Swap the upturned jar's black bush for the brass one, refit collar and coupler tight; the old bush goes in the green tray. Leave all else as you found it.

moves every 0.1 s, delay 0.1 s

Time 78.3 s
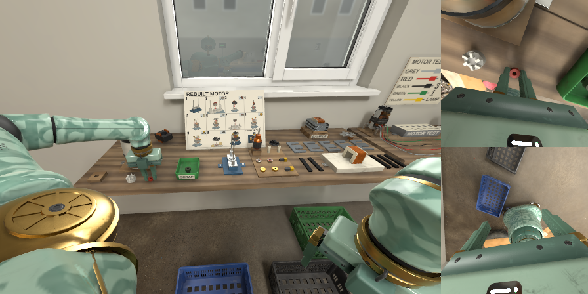C532 R549586273501600500565499424110e595517219 L430611368499600500599501517020e391533311 E550532

L495447506e498493495
L491445512e501492499
L487446517e504491503
L483449522500500499500e507493509
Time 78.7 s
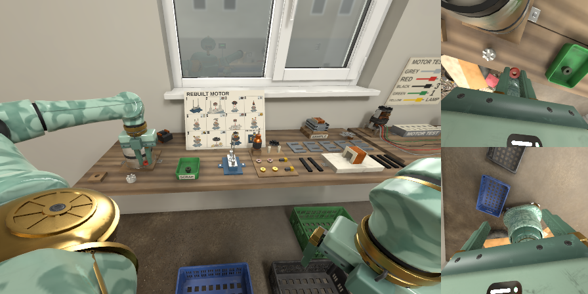C532 R550586273501600500565499424110e595517219 L427590371500600500599500517020e390530309 E550532

L480452527e510495513
L476458532e515498521
L473464536e520503527
L471475538
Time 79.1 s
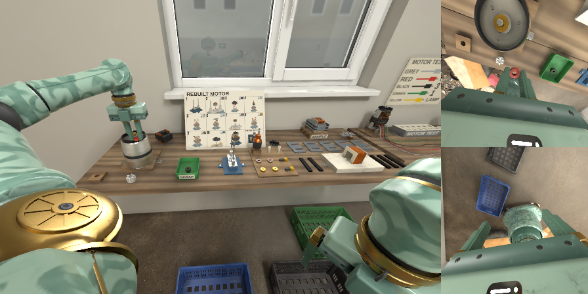C532 R550586273501600500565499424110e595517219 L419570381501600500599499517020e395528315 E550532

L472488537
L479504527500499501500e524523529
L487515516e514519516
L494511507
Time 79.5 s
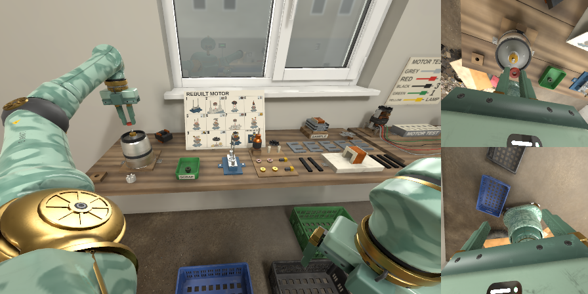C532 R549586273501600500565500424110e595517219 L409564395501600500599499517020e405534327 E550532

L498504502
hold
hold
L501504500
